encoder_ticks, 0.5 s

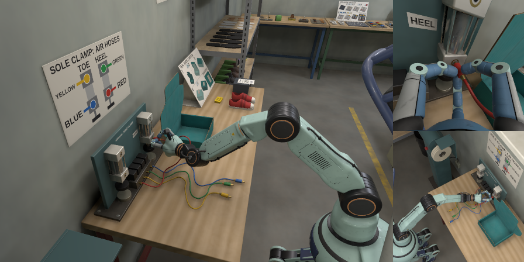R joints -1 34 88 -140 42 -105, 755 -101 135, 89 -43 -14, -45 -86 -23, 10, tips 0 -11 129, 14 6 131, -13 5 131. Torso joints 155. Base. Camera 310 755 810, 24 -80 -55, -96 -29 1
2040,2432,3055,460,2530,855,10,0,-11,129,14,6,131,-13,5,131,155,0,0,2048

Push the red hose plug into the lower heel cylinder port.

2056,2428,3070,372,2522,928,0,0,-10,129,5,3,126,-3,2,126,155,0,0,2048
